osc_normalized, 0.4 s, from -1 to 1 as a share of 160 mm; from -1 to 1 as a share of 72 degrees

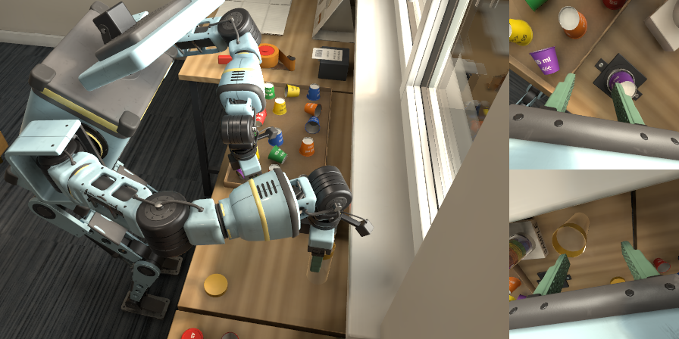R 658 -301 173, -1 1 -100, 0 -100 -1, 78. L 469 -54 108, 14 17 -98, 45 -89 -9, 56. Base. Camera 614 -846 1002, -12 67 -73, 98 17 0

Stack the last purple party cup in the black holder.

[0.000, 0.000, 0.000, 0.000, 0.000, 0.000, -0.43, -0.206, 0.490, -0.139, 0.132, -0.241, 0.274, -0.02, 0.000, 0.000, 0.000]
